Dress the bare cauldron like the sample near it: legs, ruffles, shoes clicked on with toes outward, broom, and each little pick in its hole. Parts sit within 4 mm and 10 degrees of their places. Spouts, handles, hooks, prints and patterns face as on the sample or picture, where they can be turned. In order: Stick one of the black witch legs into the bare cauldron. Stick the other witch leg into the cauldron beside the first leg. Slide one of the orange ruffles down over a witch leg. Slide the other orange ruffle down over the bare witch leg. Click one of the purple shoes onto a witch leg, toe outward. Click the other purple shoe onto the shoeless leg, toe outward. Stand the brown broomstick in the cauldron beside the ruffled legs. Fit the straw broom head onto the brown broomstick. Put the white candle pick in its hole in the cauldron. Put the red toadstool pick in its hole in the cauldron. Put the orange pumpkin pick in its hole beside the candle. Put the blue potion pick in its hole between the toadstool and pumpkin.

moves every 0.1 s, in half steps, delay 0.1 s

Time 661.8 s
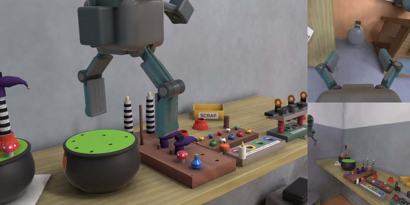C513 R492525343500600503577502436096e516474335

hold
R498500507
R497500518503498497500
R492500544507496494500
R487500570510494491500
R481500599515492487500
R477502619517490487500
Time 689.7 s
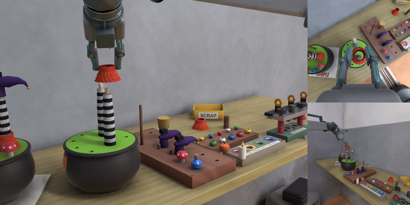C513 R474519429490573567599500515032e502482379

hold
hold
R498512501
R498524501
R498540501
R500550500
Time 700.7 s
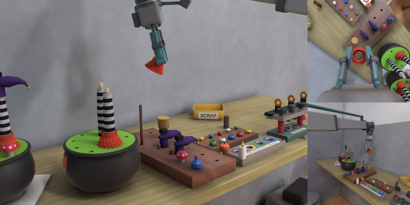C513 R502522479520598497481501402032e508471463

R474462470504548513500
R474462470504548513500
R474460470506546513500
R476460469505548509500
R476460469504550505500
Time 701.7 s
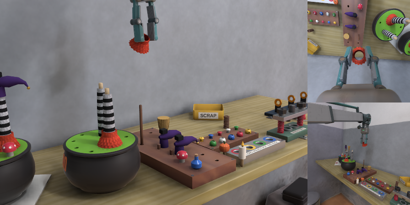C513 R493507467504600495425500434032e508456452

R474476470500552500500
R474480470500552500500
R474482470500552500500
R475488472500552500500
R475492472498552501500
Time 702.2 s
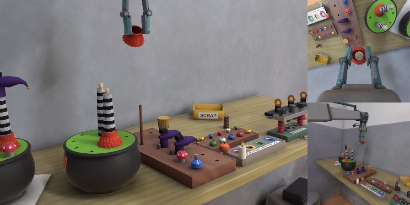C513 R488503461502600495408500462032e505453448

R475496472496550499500
R473500473491548498500
R474502474489548499500
R474506474485548500500
R476510476484546501500
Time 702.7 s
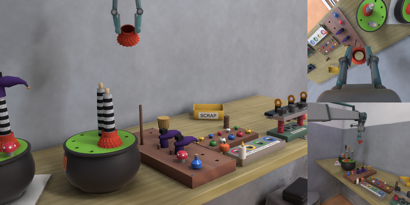C513 R483503456500599490400500494032e501452446

R476512476480546502500
R477516478476544503500
R477518478473544506500
R477520478471542507500
R477522478471542509500
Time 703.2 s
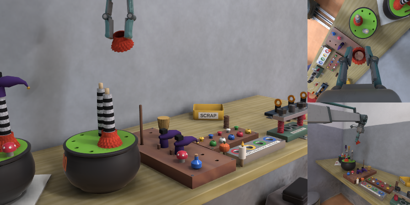C513 R478506451492596474404500528032e500457449

R475526480472542510500
R475528480472542512500
R476530482474542516500
R478530482475540516500
R484522488481528512500
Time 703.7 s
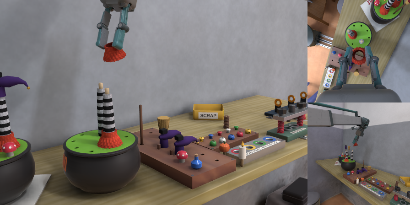C513 R474511447476589462416500554032e505466452

R491514492490516507500
hold
hold
hold
hold
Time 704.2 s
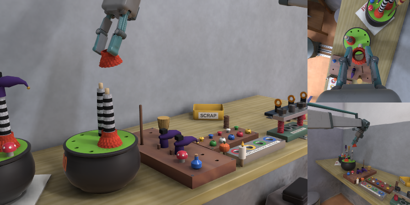C513 R472513446470586459420500560032e507469452

R492510494493514506500
R485522490487526512500
R479532485480536518500
R476534484479538521500
R480528487481532520500
R485520492484524517500
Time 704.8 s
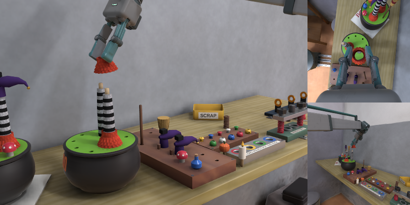C513 R469518444455579458432500573032e513478450

R493510496489514512500
hold
hold
hold
hold
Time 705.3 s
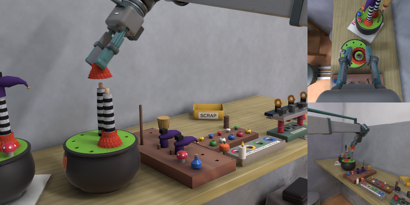C513 R468519443447573457438500578032e515481449

R499512498
R499526496
R499542496
R499552496
R499560498
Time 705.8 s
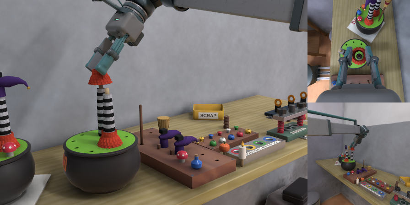C513 R468524442447573457438501578032e515486449

R500568500
R500576500
R500580500
R500584500
R500584500
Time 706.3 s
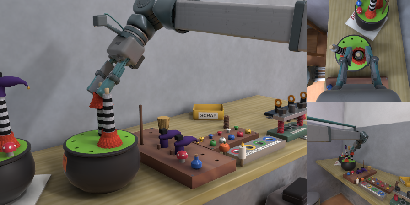C513 R468539442447573457438501578032e515499449

R500578500
R500570500
R500554500
R500542500
R500526500
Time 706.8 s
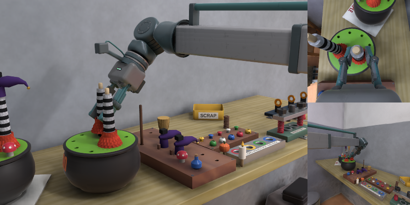C513 R468552442447573457438501578032e515511449

hold
hold
R500504500500500500513
hold
hold
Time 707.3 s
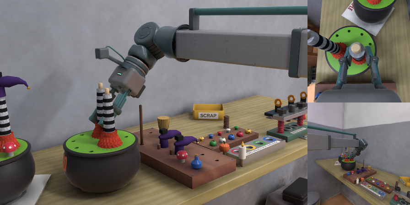C513 R468554442447573458438500578038e515512449

hold
R500498500
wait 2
R510500505
R521500515500502500500
R545502526
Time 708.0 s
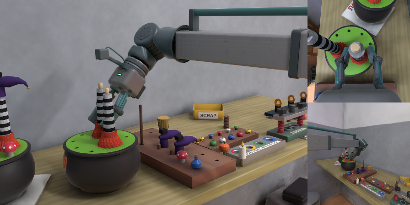C513 R468554443447573457438500578045e516512449

R569504536502504499496
R595508541501504498500
R616512539501504498493
R627514535501504498500
R631518528501504498497
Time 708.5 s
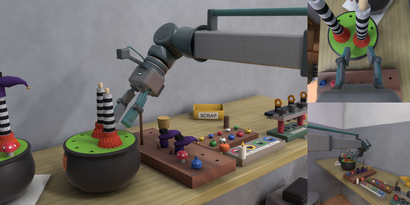C513 R484555450446574459440500580038e533513454

R633518527502504499500
R632518530502504499500
R622514533499504498500
R609510537499504498500
R583506534
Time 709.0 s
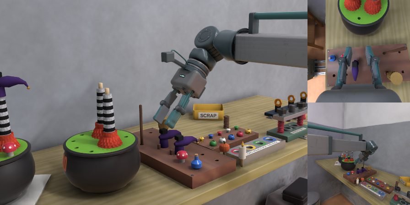C513 R509558456445574461442500582035e556516458

R558504527
R532502516
hold
R505500503
R502500501
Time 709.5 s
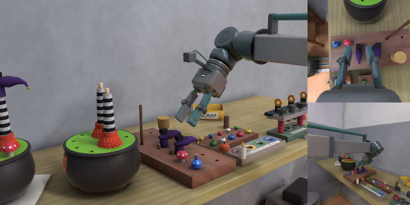C513 R518559460445575462443500582035e563516460

R501500502502502499500
R500500500
R500500500
R500500500500500500500
R499502498
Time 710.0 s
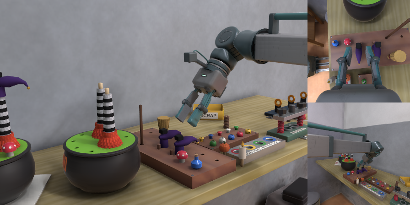C513 R519559460445575463444500583035e563516460

R494510495
R486520489
R476532482
R468542478
R468540478
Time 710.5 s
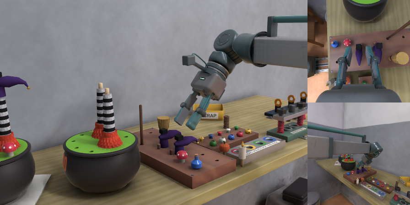C513 R517561459445575463443500582035e562518459

R474534483
R484522488
hold
hold
R500500500500500500465
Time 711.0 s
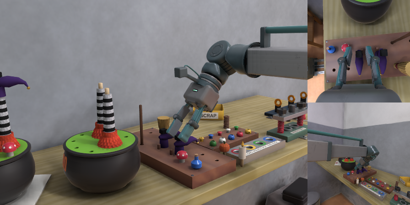C513 R512567455445575463443500582035e557524456

hold
hold
hold
hold
hold
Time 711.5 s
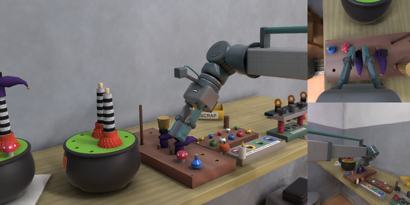C513 R513567456445575462443500582016e558523456

hold
hold
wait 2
R500486500
R500474500500498500500
R498462499500490500500
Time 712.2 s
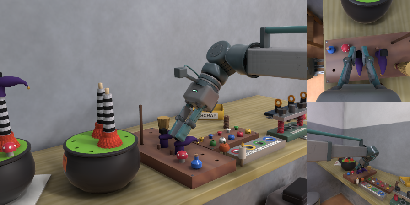C513 R513567456445575462443500582015e558523456

R494458495500478500500
R494462493500466500500
R491466492500456500500
R491470490500450500500
R490472488499448498500
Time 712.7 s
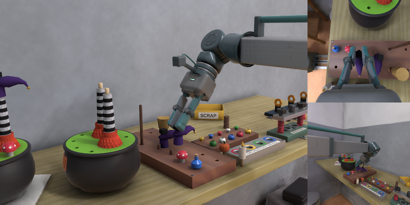C513 R512559455453575453429500571015e551516461

R491474490505450494500
R491476490512452490500
R491476492518452490500
R491478492522454489500
R491478492524454491500
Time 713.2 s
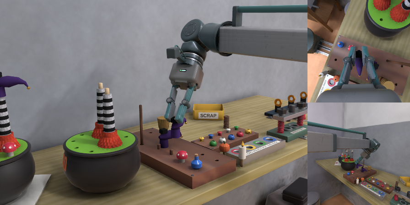C513 R510554453474580446410500543015e538508463

R491480492526456490500
R489478493527456492500
R489478493527456494500
R490478495528454496500
R489480493526454496500
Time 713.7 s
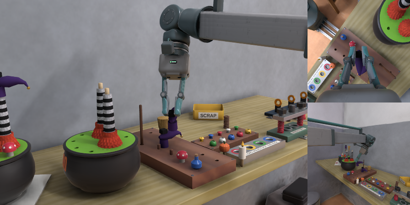C513 R508550451493590456401500514015e527500456

R488478493525454499500
R488478493523454500500
R487478491521452502500
R487478491517452501500
R486478489513450502500
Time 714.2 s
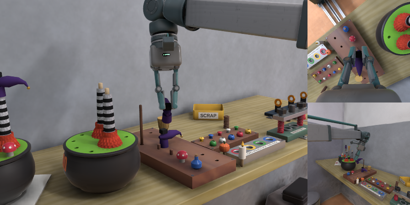C513 R506546450504595470401500486015e521494449

R485476490511450503500
R486476489509450503500
R485476490507450504500
R484476488507450504500
R484478488507450504500
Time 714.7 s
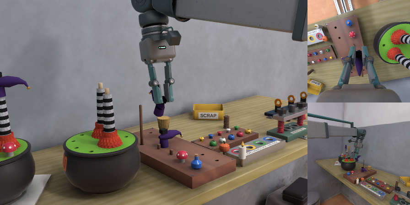C513 R503542448511597480411500454015e515489442

R484478488506450505500
R484476488503450503500
R482476489502448501500
R481476487502448499500
R481476487500448500500
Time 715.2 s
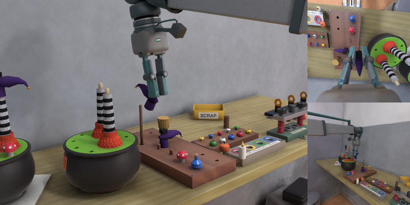C513 R500537446514598488432500426015e510485436

R483476486500448500500
R481476487500448500500
R481478487500446500500
R481478487500448500500
R481478487500448500500
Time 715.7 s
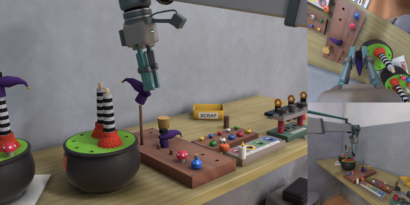C513 R496532443517598494466500406015e505480430

R481478487499448496500
R481478485500450492500
R481478485499450490500
R481478485500450487500
R481478485500450487500
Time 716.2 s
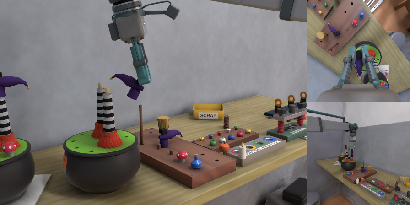C513 R493528440521598500497500400015e500477425

R478476483502450487500
R476476482504452484500
R476474482505452482500
R476474482506454479500
R476476482510454478500
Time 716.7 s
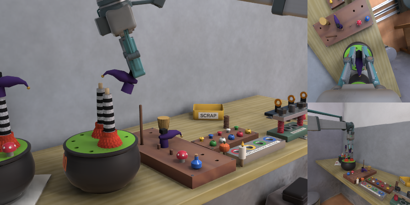C513 R488523437530595511533500406015e490474415

R479476485512456476500
R479478485514456477500
R480480487516456476500
R480482487517454478500
R480482489518454478500
